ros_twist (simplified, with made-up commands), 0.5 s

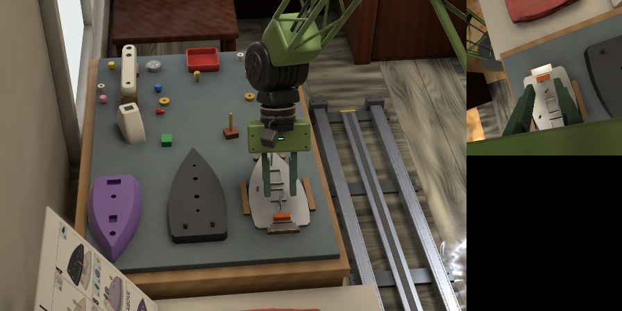R 692 27 73, -32 29 -90, 72 69 -3, 36. Base. Camera 49 839 1054, 52 -55 -65, -73 -68 0

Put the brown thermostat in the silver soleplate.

twist: {linear: {x: 0.104, y: -0.052, z: 0.065}, angular: {x: -0.34, y: 0.00, z: -0.62}}
gripper: {position: 0.036}
cmd_vel: {linear: {x: 0.000, y: 0.000}, angular: {z: 0.000}}
